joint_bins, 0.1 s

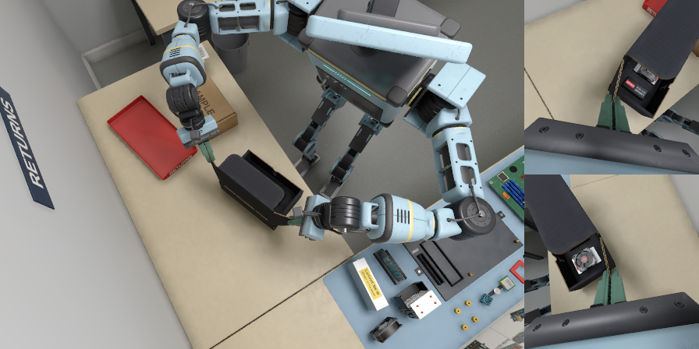R joints 118 50 -85 95 105 -66 -28, 577 -188 1004, 20 51 -84, 94 -34 2, 2. L joints 117 45 -83 101 95 -64 -9, 566 132 1002, 25 -47 -85, -90 -44 -3, 2. Torso joints 407. Base. Camera 789 204 1958, -27 -23 -94, -65 76 0

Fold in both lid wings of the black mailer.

131 129 123 141 107 133 171 0 129 125 126 138 107 125 171 1 128 128 128 128
